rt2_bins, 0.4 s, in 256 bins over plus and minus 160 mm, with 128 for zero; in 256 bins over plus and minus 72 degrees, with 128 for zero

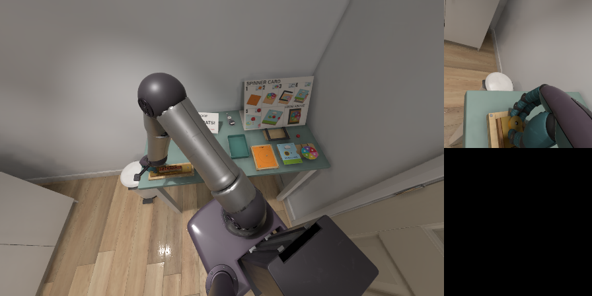R 503 233 42, -1 1 -100, 89 46 -1, 17, tips 14 30 124, 24 62 125, 6 62 125, -10 43 56, -22 42 51. Base. Head -32 56. Camera 2 116 790, 47 -30 -83, -53 -85 0

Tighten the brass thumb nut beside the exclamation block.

0 129 127 128 129 128 95 249 128 128 128 128 128 128 128 128 128 128 128 128 128 128 128 128 128 128 128 128
